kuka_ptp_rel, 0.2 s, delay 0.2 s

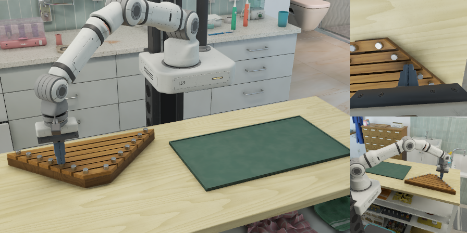R joints 51 66 54 0 61 -51, 514 -560 71, 0 0 -100, -1 -100 0, 0. Torso joints 590. Base. Camera 1626 -635 746, -83 32 -45, 36 93 1

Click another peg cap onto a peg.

PTP_REL {A1 1.34, A2 0.34, A3 -0.95, A4 0.03, A5 0.64, A6 -1.36}
GRIP(5.0)
